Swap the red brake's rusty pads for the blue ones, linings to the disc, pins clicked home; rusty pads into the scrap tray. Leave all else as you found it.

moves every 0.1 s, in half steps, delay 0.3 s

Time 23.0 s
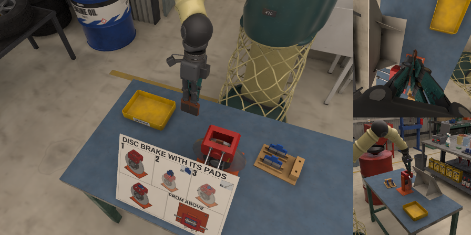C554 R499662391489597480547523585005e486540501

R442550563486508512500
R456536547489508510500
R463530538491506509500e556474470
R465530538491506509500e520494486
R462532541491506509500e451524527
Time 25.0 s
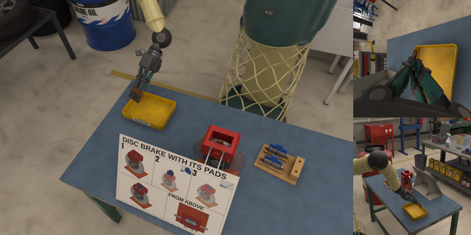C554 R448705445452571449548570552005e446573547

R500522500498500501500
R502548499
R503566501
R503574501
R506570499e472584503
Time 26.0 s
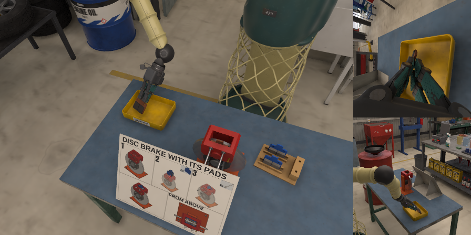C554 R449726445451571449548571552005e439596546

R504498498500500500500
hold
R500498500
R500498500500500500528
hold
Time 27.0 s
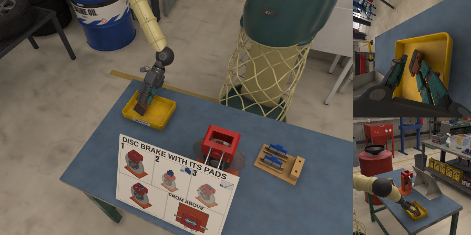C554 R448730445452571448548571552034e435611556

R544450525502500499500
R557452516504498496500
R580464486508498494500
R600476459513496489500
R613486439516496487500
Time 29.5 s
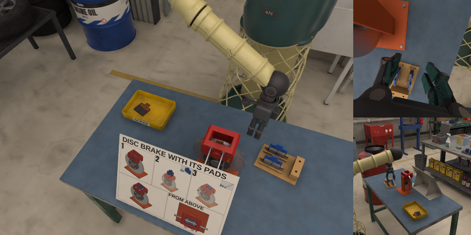C554 R573709380496600496555505584062e493600452

R527506442501498497500e542528472
R512504470
hold
hold
hold
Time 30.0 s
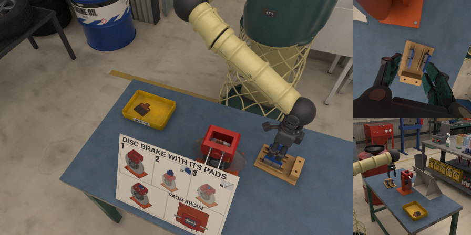C554 R585710361500600501553499585062e507609441

hold
hold
R500518500500500500472
R502538499
R504548498e507532492
R504544498e505534493
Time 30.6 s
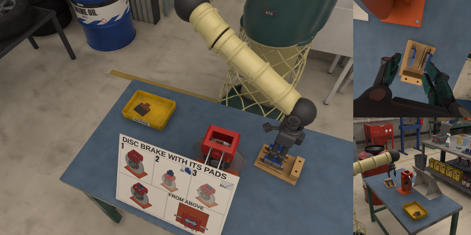C554 R584711361500600500553500585062e507610441

R503538501
R501532502
R500518500
hold
hold
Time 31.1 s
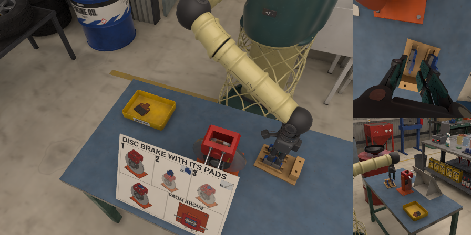C554 R585722361500600500553500585034e509616440

R501498502500498500466
hold
R500500500
hold
hold
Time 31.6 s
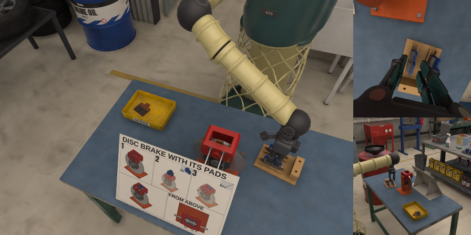C554 R585724361500600500553500585032e509617440

hold
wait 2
R500478500
R500452500e494474505
R500424500e491458509
R498406501e488450513
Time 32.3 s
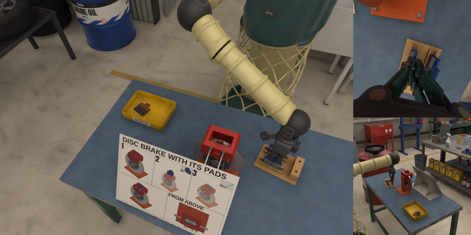C554 R585723361500600500553500585005e509616440

R490388498e483436520
R479382499e479436524
R466380499500496500500e472438530
R453384499e466442535
R442390500502494499500e464448536
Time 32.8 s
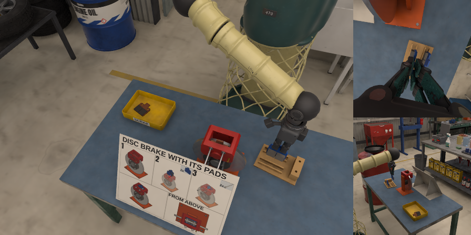C554 R583700361500600500553500585005e506605443

R435394499502494499500e463452539
R426402499500494500500e460460540
R418410501500492500500
R406426505501492502500
R400442505501492502500e453484544
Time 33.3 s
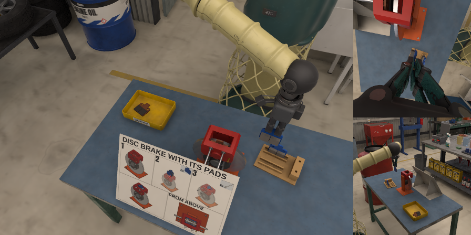C554 R567668361500600500548500588005e495588454

R397466509500494500500
R398488511500494500500
R411508511500494500500e455512536
R433522509500494500500e463522525
R462536505e479522511
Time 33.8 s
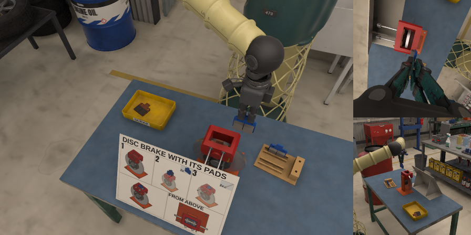C554 R543656362500600500543500590005e484584464

R486540503e491518500
R500526500
hold
hold
hold
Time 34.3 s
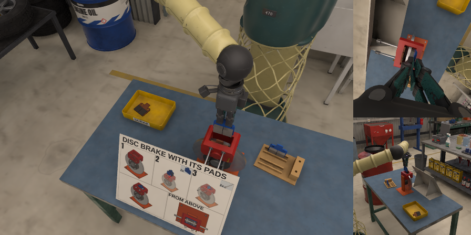C554 R531664364500600500540500592005e476589469

R502510504
R504522503
R504528503
R501528502
R501530502e497518495
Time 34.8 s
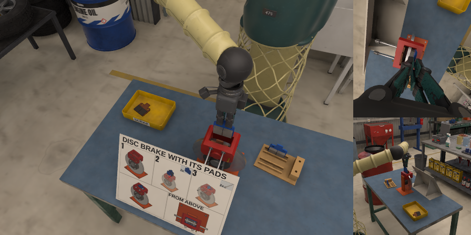C554 R531666364500600500540500592005e476590469

R500532500e497520495
R500534500e499518494
R501534502e499518494
R503534501e499518494
R500530500e499516494
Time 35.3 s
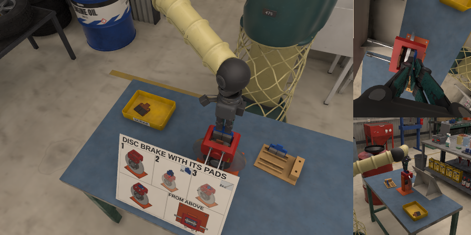C554 R531674364500600500540500592005e475593468

R500516500e500510496
hold
hold
hold
R500502500500500500518
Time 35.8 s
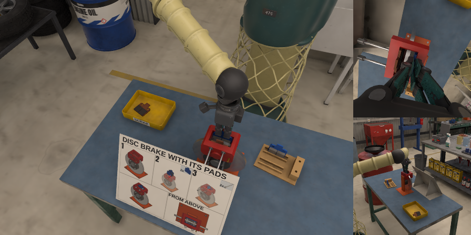C554 R531681364500600500540500592005e475597467

hold
hold
hold
R503496501
R503480501
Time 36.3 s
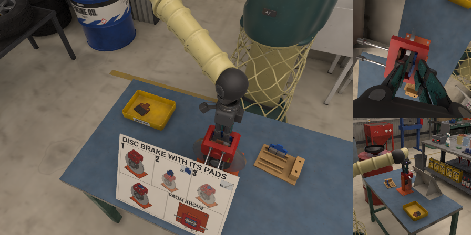C554 R531682364500600500540500592024e475597467

R498464496
R491464482
R485478465e514504484
R484500459e516516479
R484518463e514520479
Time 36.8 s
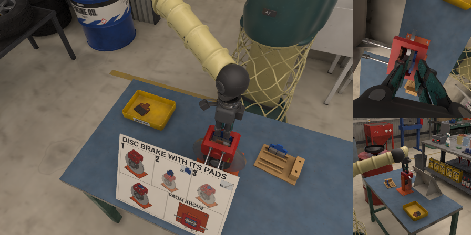C554 R530676363500600500540500592024e476594467

R492528479e510520484
R497532495e503518492
R500522500
hold
hold
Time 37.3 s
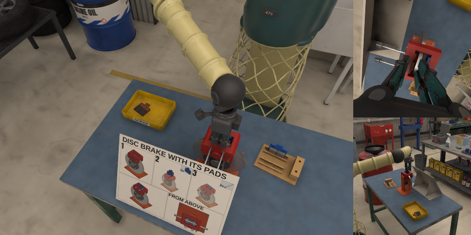C554 R527680356500600500539500592024e479599463

R500498500500500500476
hold
R500500500
hold
hold
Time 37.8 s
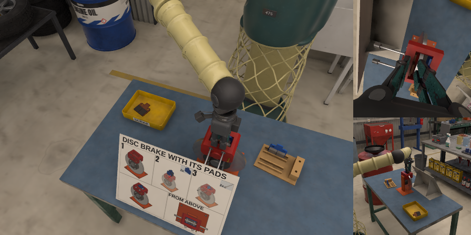C554 R527681355500600500540500592005e479600463

hold
R500474500
R500448500
R502428499e502468508
R503426501e502470508
R497424504e503464510
R492428511498502501500e496464518
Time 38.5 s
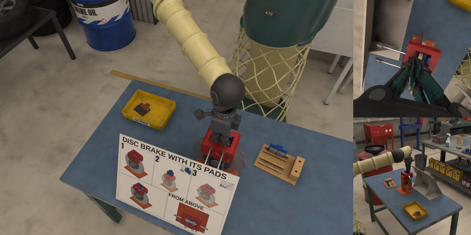C554 R527676355501600500540499592005e479597463

R478440536495504503500e472462543
R459460565489506505500e447462573
R440484590486506507500e426468602
R430504607484508508500e418480617
R430518609482510509500e421488623
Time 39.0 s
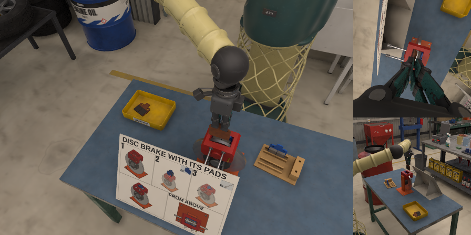C554 R524657361498600497541504591005e473585474

R430530607482510509500e430496623
R429544600481510512500e438506616
R429558596479510513500e444518611
R432566588479512515500e451526603
R435574584479512515500e456536596
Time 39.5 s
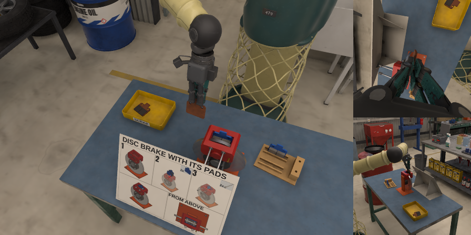C554 R505661388489597480548523585005e453583506

R436578581479512515500e459548592
R436580581477512516500e464552589
R436582581478512518500e468560588
R436580581479512517500e473568585
R437578579479512517500e478572585
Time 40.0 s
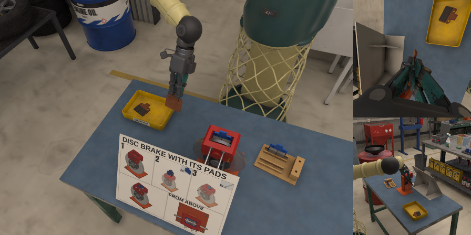C554 R487680411473588462551547572005e441593533

R442576576479512517500e482572581
R453562562485510514500e487560567
R466542544490506512500
R483520520
R496506506499502503500
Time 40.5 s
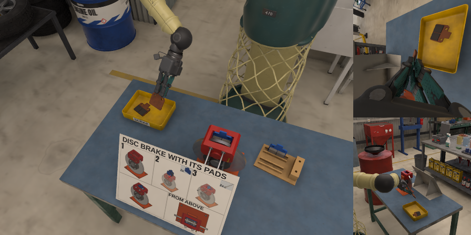C554 R470701433456574450549567555005e435611555

hold
hold
R500522500
R500548500
R499566498
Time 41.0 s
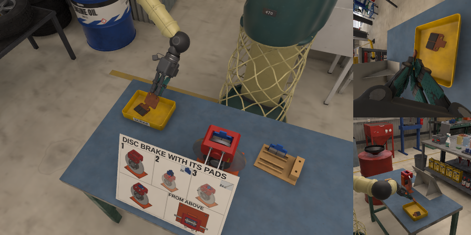C554 R467705437452571448548571552005e435614557

R500572500
R501568502e498540483
R501558502
R501546502
R500536500
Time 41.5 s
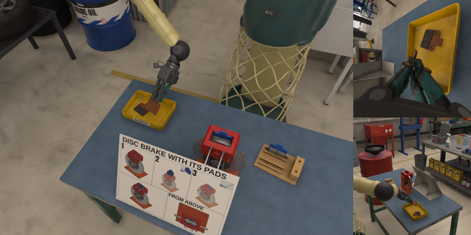C554 R466720436452571449548571552005e435622552

R503522501
hold
hold
hold
R500500500502500499528
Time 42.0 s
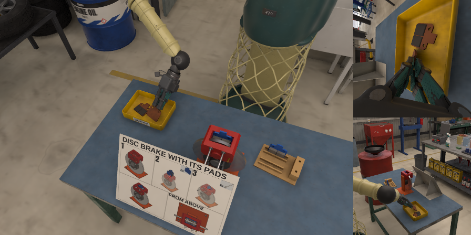C554 R466730437451570448548571551005e435626549

hold
hold
hold
R503496501
R513480513
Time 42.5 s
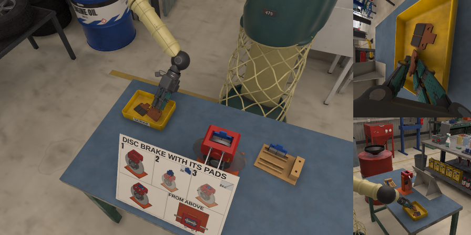C554 R466730437452571448548571552034e435626549

R528462524
R542452526501508497500
R554450518503518496500e501492479
R567460491505534493500e508510418
R580472467508550489500e515512360
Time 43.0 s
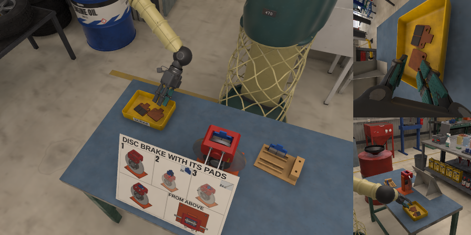C554 R470725440452571449548571552034e435624552

R588478452509562487500
R596480445511566486500e542522325
R599478444507568483500e550528341
R599478444504570482528e558502348
R599478443503570483500
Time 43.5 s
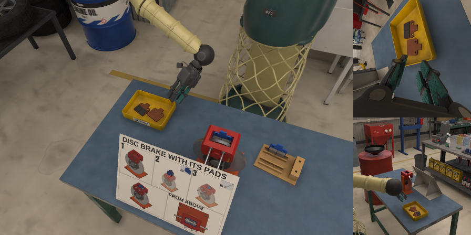C554 R492716433443579479575561527034e440626519

R600478441500570482500e561494382
R600482441497570481500
R598482442494568483500e554530419
R598488442492568484500e549546433
R597492443489568483500e544540444
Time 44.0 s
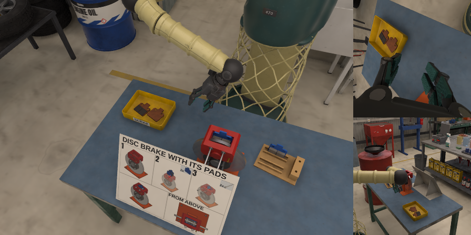C554 R518710418455588514584547474062e456627485

R598494442487568484500e544536449
R598498442487568487500e542536454
R597502440484568490500e545538455
R597504440482568491500e543538461
R598506442480568492500e542534463
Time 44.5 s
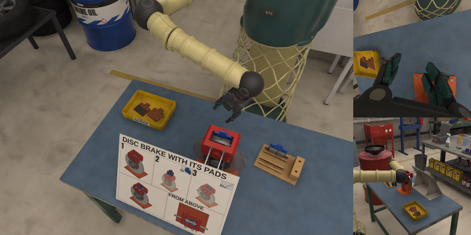C554 R542708405479594525561533428062e466636472

R596506441479570495500e546526461
R595508439481570498500e549522460
R597508438479568499500e556520456
R595508439479566502500e557516458
R591506445479564504500e562516458
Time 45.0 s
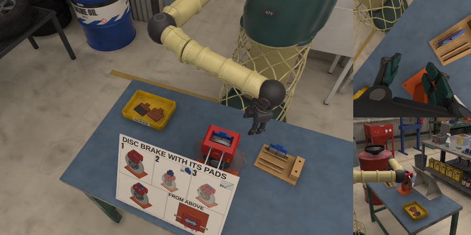C554 R570709387499599516499516401062e482645458

R572504461486544503500e558562473
R545500478492520502500e552618496
R514502488494512501500e549652518
R501504493496512502500e547636523
R504506494496510502500e543592514
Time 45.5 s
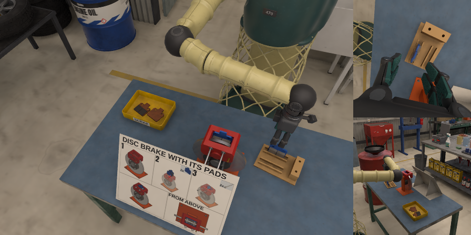C554 R591710375501600503456503410062e497659450

R510504493497508504500e536560509
R510504493497508504500e533542504
Re519524502
hold
hold
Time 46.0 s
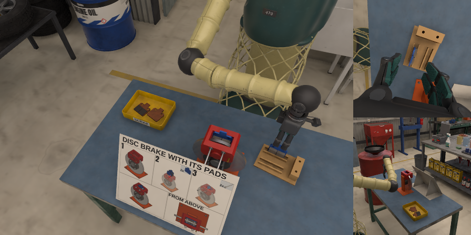C554 R592710373501600501449501414062e506681453

R503502501500500500472
R504518503
R504536503
R502546504e502522513
R501544502e504526513
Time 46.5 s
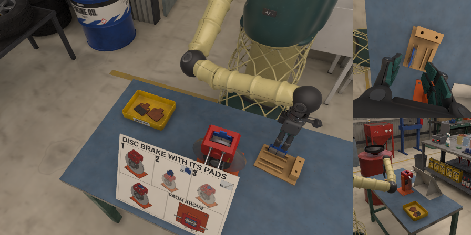C554 R593711373500600500447500415050e509684454

R501540502
R501534502
R500520500
hold
hold
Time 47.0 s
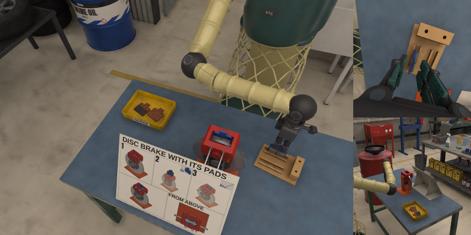C554 R593723374500600500447500415034e509689457

R501498502500500500466
hold
hold
hold
hold
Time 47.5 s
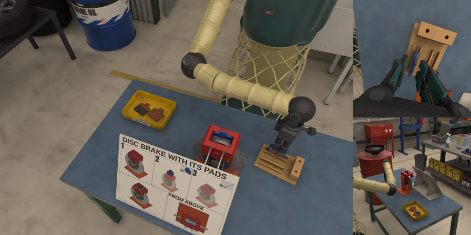C554 R593724374500600500447500415008e509689457

hold
R500478500e500494496
R500454500498498501500e499482489
R500438500498486501500e495468485
R500434500500470500500e482440478
R499422498502454499500e470412472
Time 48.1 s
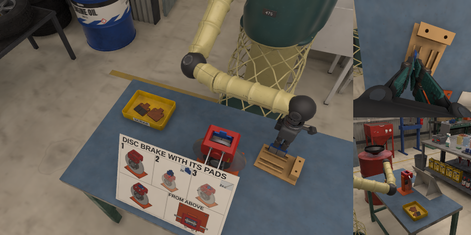C554 R593721374500600500447500415005e509689457

R496408497502442499500e473410473
R487402497500434500500e477422480
R480406496500430500500e475426486
R470412493500430500500e462400490
R460418491500430500500e452362493
